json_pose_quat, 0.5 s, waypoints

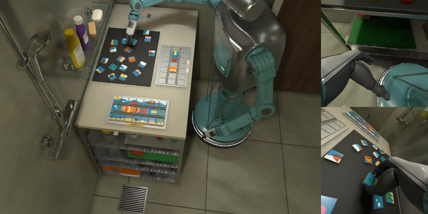R 573 -385 863, 0 0 -100, 67 74 0, 36, tips 15 21 124, 21 72 125, 4 72 126. L 213 190 472, -42 -51 -75, -87 -3 50, 96, tips 15 12 123, 21 -106 124, 4 -106 125. Base. Camera 816 984 2219, -16 -52 -84, -95 30 0
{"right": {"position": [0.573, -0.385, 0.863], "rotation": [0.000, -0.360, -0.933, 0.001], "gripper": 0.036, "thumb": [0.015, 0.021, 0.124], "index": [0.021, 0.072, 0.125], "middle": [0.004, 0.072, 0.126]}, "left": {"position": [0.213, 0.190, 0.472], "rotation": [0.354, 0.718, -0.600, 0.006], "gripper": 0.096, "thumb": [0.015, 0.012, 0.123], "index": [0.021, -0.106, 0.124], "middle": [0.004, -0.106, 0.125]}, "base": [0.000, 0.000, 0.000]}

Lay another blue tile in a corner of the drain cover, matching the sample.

{"right": {"position": [0.537, -0.319, 0.863], "rotation": [-0.001, -0.063, -0.998, 0.001], "gripper": 0.021, "thumb": [0.016, 0.032, 0.123], "index": [0.021, 0.065, 0.124], "middle": [0.004, 0.068, 0.124]}}
